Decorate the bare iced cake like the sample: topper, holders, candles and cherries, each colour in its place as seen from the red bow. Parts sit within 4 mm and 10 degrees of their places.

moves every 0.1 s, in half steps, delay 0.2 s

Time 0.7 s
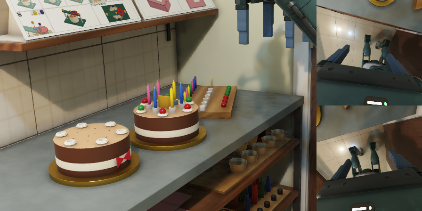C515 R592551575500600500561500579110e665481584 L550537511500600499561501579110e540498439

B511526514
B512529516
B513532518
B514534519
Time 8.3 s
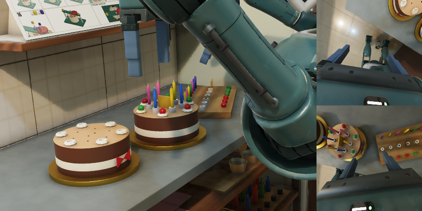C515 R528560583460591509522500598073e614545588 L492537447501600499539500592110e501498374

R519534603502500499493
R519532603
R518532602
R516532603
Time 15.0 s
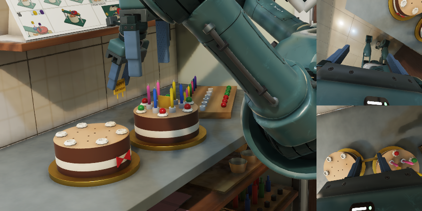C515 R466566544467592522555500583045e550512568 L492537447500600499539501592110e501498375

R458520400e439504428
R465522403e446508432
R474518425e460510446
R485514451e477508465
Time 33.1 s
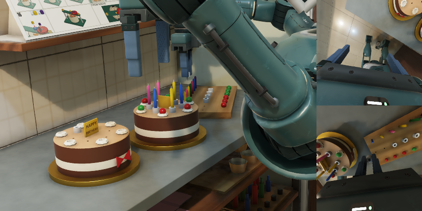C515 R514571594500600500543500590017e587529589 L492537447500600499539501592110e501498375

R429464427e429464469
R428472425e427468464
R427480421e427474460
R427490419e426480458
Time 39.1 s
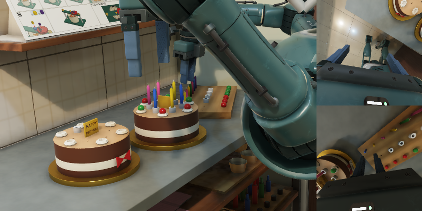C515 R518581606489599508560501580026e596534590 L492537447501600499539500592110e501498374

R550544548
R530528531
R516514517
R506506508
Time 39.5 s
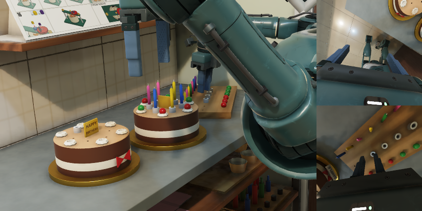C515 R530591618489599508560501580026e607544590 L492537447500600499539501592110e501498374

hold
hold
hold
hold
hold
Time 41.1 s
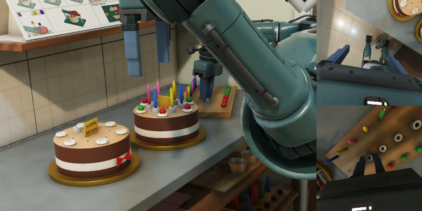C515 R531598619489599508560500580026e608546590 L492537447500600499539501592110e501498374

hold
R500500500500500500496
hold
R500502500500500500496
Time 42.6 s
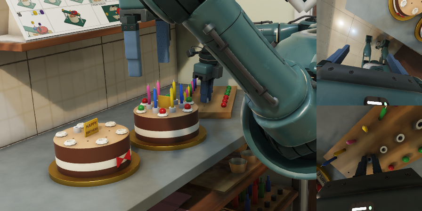C515 R531599619489599508560500580016e608546590 L492537447501600499539501592110e501498374

R447426460
R433438447
R429450438
R427458435e440454493
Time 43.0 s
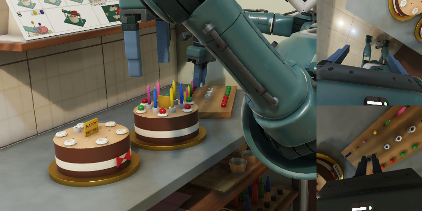C515 R524584615489599508560500580016e602540591 L492537447500600499539501592110e501498374

R425466431
R425470427
R426474424
R427478423e430466478
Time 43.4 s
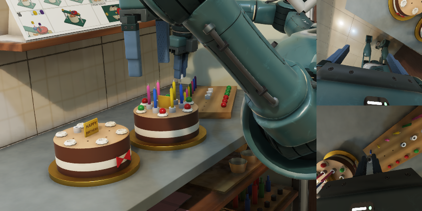C515 R508574601489599508560500580016e588531589 L492537447500600499539501592110e501498375

R428480420e431466473
R431484417e432470470
R433488416e430476467
R434492415e430480462
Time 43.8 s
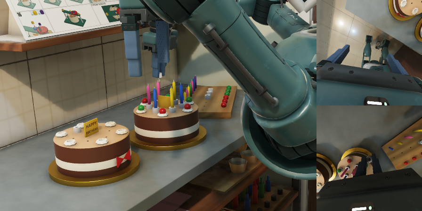C515 R492569584489599508560500580016e572523585 L492537447500600499539501592110e501498375

R435494412e430482458
R437496411e430486453
R439500410e433490450
R441502409e435492446
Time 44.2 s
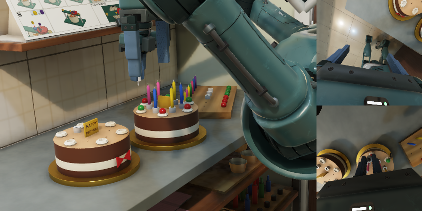C515 R478567565489599508560500580016e557519576 L492537447500600499539501592110e501498375

R442504408
R444508407
R446512406
R449516405e444506428
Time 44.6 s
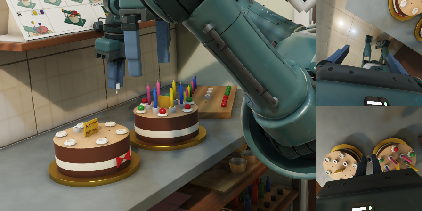C515 R465567545489599508560500580016e541517564 L492537447500600499539501592110e501498375

R452520405e449508425
R453524407e450516422
R456530408e453524421
R460532415
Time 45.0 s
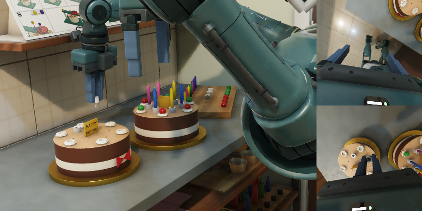C515 R453571525490599508560500580016e528519549 L492537447500600499539501592110e501498375

R470526435
R482518457
R491512480
R496504493
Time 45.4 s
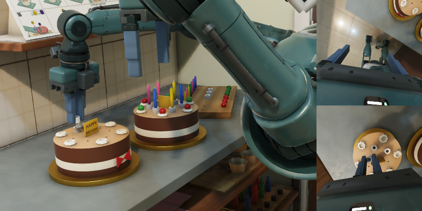C515 R445577507490599509560499580016e519525532 L492537447501600499539501592110e501498375

hold
R500500500
hold
R500500500
R500502500
R498508501
R498516501
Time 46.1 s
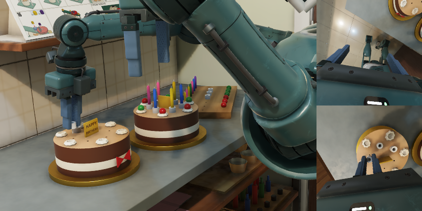C515 R443578504489599508560500580016e518526530 L492537447500600499539501592110e501498374

R498520501
R500520500
R500518500
R500516500
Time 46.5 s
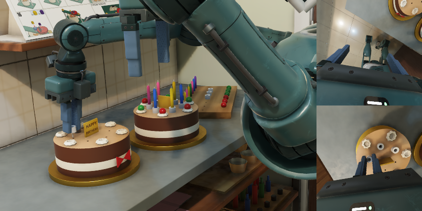C515 R443581504489599508560500580016e518528530 L492537447500600499539501592110e501498374

R500510500
hold
hold
R501500502500500500510
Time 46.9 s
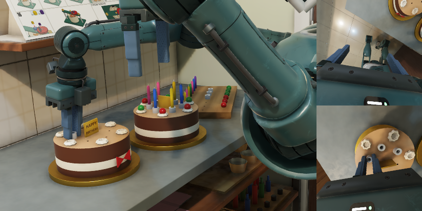C515 R443585504489599508560500580016e517529531 L492537447500600499539501592110e501498374

R501500502500500500509
R500500500
hold
R500498500
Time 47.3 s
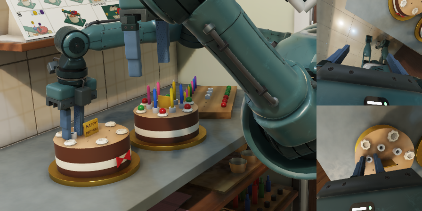C515 R443585504489599508560500580025e518529531 L492537447500600499539501592110e501498374

R501482502
R503464510
R512454535e518468525
R522452563
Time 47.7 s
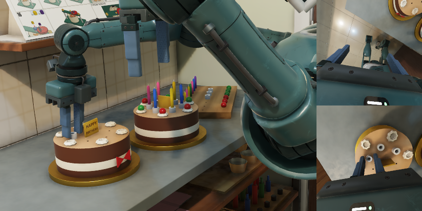C515 R443582505489599508560500580025e518528531 L492537447501600499539501592110e501498374

R534460586
R543472595
R548478599e557476585
R552484599
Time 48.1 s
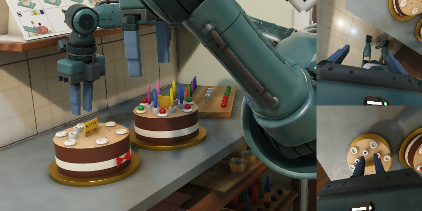C515 R449573519489599508560500580025e523522541 L492537447501600499539500592110e501498374

R556488597
R558492596
R558496596e567496566
R561498594499500498500e568498559
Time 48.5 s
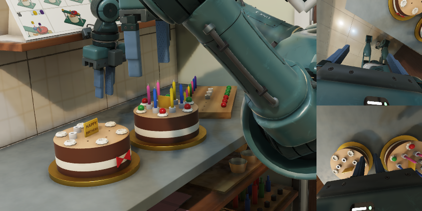C515 R461570541489599508560500580025e536518559 L492537447501600499539500592110e501498374

R564498591498500496500e568506555
R564502591498500496500e567512550
R566504590498500496500e567514546
R568508591497500495500e568518543
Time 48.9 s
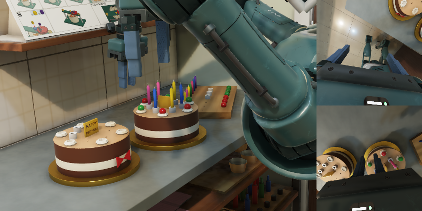C515 R475569561490599507560501580025e551519573 L492537447501600499539500592110e501498374

R570510590e565520538
R571512587498500496500e567522532
R572514584497500495500e564524527
R572516584
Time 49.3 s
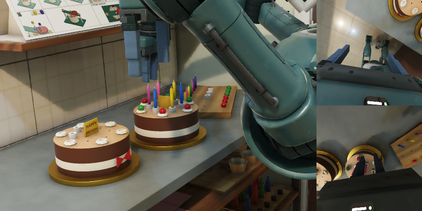C515 R490571580492600505560501580025e566523583 L492537447500600499539500592110e501498374

R571520582498500496500
R573524581497500495500
R573528581
R572530580500502496500e548522509
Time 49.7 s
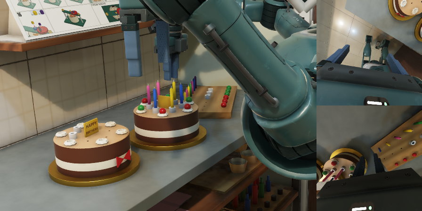C515 R505575598495600503560501580025e581529588 L492537447501600499539500592110e501498374

R571536578497502495500
R568540577498500496500
R567546575498500496500
R561548572
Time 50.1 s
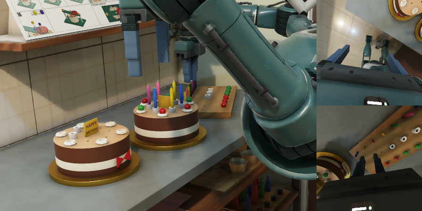C515 R521582616498600501560501580025e592535590 L492537447500600499539500592110e501498374

R544540554499500498500
R527528533
R513514516
R506506506
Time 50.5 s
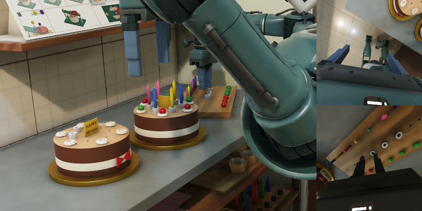C515 R533592629499600499560501580025e597541591 L492537447500600499539501592110e501498374

hold
hold
hold
R500514500
R501528502
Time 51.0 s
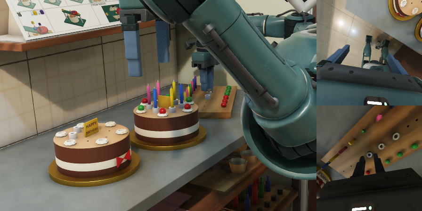C515 R534593630500600500560500580025e598541591 L492537447500600499539501592110e501498374

R501536502
R500532500
R500520500
R500506500502500499500
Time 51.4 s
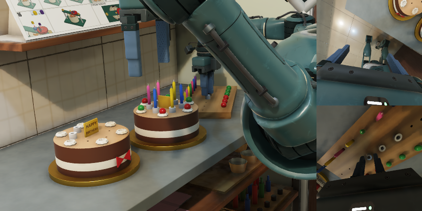C515 R534598631500600500560500580025e598543591 L492537447500600499539501592110e501498375

hold
R500498500500500500496
R498500501
R498502501500500500496
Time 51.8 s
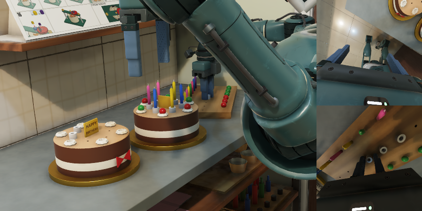C515 R534600630500600501560500580025e598543591 L492537447500600499539501592110e501498375

hold
R502500499500500500496
hold
R500500500500500500496
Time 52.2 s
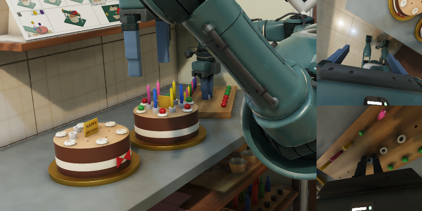C515 R534601631500600500560500580019e598543591 L492537447500600499539501592110e501498374

hold
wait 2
R500482500e497486499
R499460498e497484499
R491432487e496480497
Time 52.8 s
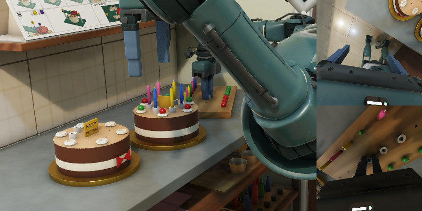C515 R534601631500600500560500580017e598543591 L492537447500600499539501592110e501498374

R481418474
R469416455
R457424441
R449436434
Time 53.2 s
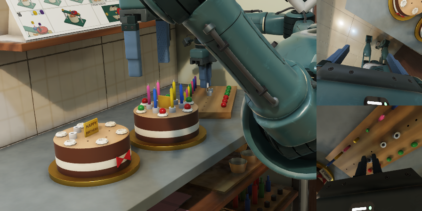C515 R532588628500600500560500580016e597539591 L492537447500600499539501592110e501498374

R444444428
R442452424
R439458424e453462489
R436464423e451462485
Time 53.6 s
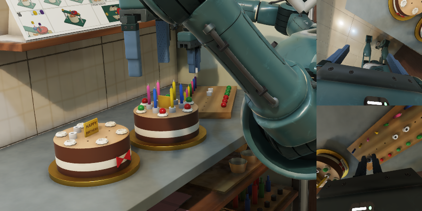C515 R521573614500600501560499580016e591533590 L492537447500600499539501592110e501498375

R436466421e448466482
R436474418e442468481
R435476419
R434482417
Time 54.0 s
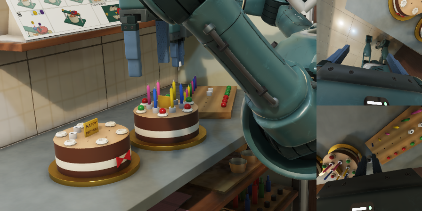C515 R509565599500600501560499580016e580525587 L492537447500600499539501592110e501498375

R435486417
R437492416
R438496413e437480463
R440502412e437480459
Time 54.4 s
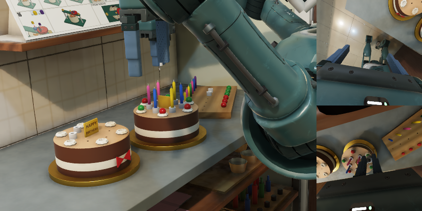C515 R493560579500600501560499580016e567520582 L492537447500600499539501592110e501498375

R442506411e439486458
R445514409e442494458
R449520407e443498456
R454526409e445502457
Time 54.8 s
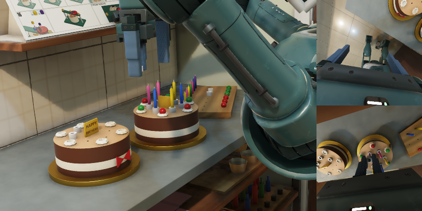C515 R480560560501600501560499580016e553516573 L492537447500600499539501592110e501498375

R458530407e447506456
R464538406e452510456
R469542408e456512455
R476546411e459512456
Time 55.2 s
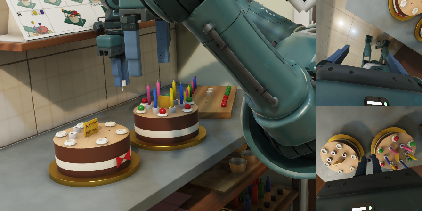C515 R470566540500600501560499580016e540516563 L492537447500600499539501592110e501498374

R480546415e462514459
R489538436e472512469
R494524458
R499512480
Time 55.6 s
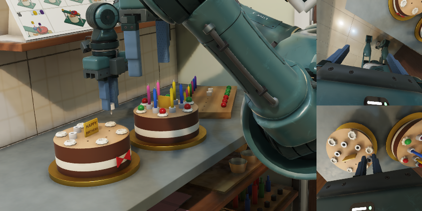C515 R464575520500600501560499580016e531519553 L492537447500600499539501592110e501498375

R500504491
hold
R500500500
hold
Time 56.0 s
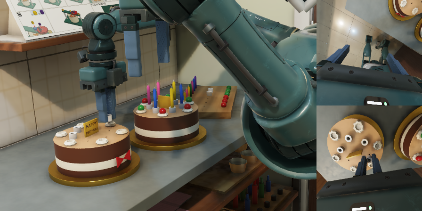C515 R463579514500600501560500580016e529520550 L492537447500600499539501592110e501498374

hold
hold
hold
R501500502
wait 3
R500508500
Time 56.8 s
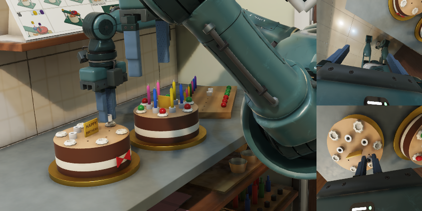C515 R463579514500600500560500580016e529520551 L492537447501600499539501592110e501498374

R500516500
R500520500
R498520501
R500520500
R500518500
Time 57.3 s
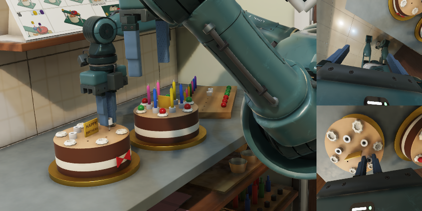C515 R463582514500600501560500580016e528521551 L492537447500600499539501592110e501498374

R500510500
hold
hold
R500500500500500500510
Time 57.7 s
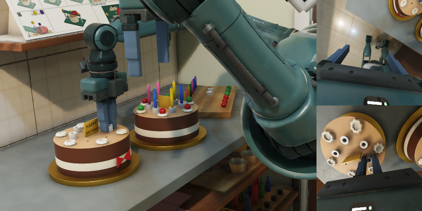C515 R463585514500600500560500580016e528523551 L492537447500600499539501592110e501498374

R500500500500500500509
hold
hold
R500490500
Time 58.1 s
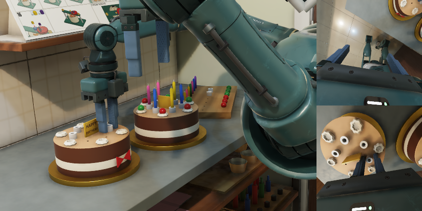C515 R463585514500600500560500580025e528523551 L492537447500600499539501592110e501498374

R501472502
R507448514
R520430537e531466520
R532430560e544464536
R542440575e554474551
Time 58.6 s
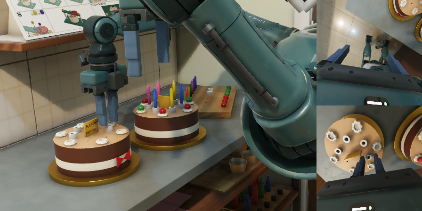C515 R464579515500600500560500580025e529521552 L492537447501600499539500592110e501498374

R549454585e559484557
R554466589e565490558
R555476591e567496557
R556482593e568502555
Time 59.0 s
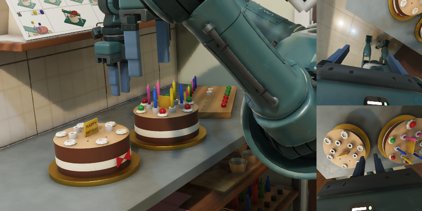C515 R472566531500600500560500580025e541515562 L492537447501600499539500592110e501498374

R557488594e570508551
R559492593e570514547
R559498593e568518543
R559502593e568520539
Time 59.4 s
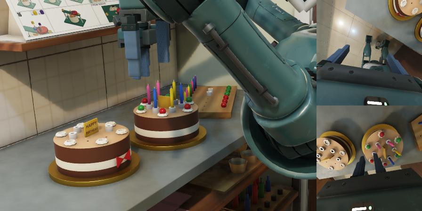C515 R485562551500600500560500580025e556515574 L492537447501600499539500592110e501498374

R560506593e566524535
R559510591e563526530
R558514592e563528525
R558518592e559530521
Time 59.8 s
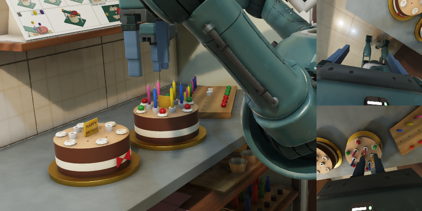C515 R498562571500600500560500580025e571520583 L492537447501600499539500592110e501498374

R558522592e555532518
R557526590e551532516
R556530588e545532512
R554534589e539528509
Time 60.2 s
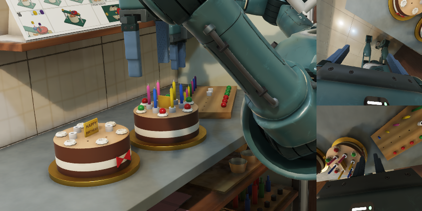C515 R511566591500600500560500580025e584526588 L492537447501600499539500592110e501498374

R552538590
R550542589
R547546588
R542550588
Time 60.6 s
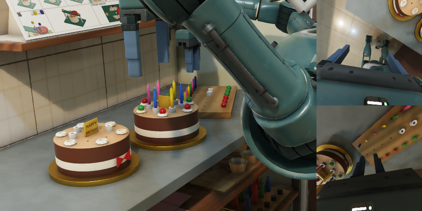C515 R523573610500600500560500580025e593533590 L492537447501600499539500592110e501498374

R537554587
R531558583
R524552571
R515538549
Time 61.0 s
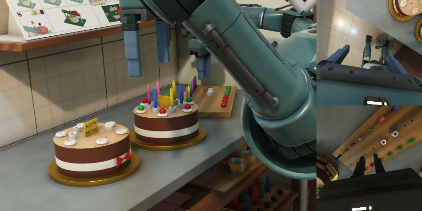C515 R532584630500600500560500580025e596538591 L492537447500600499539500592110e501498374

R506522528e487496500
R502510512
R500502504500500500500
hold
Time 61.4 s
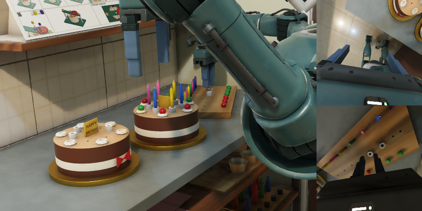C515 R536593641500600500560500580025e592540591 L492537447500600499539501592110e501498374

hold
hold
hold
R500514500
R499528498
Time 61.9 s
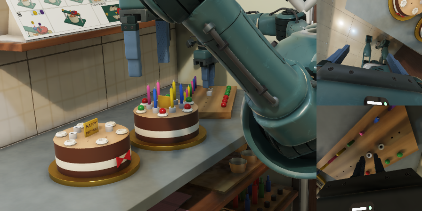C515 R537593642500600500560500580025e592539591 L492537447500600499539501592110e501498374

R499534498
R500530500
R500518500
hold
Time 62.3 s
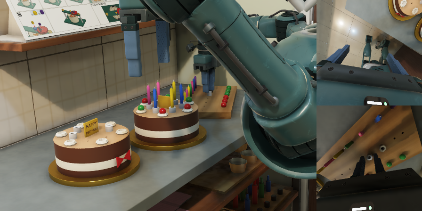C515 R536598641500600500560500580025e592541592 L492537447501600499539501592110e501498374

hold
R500500500500500500496
hold
R500502500500500500496
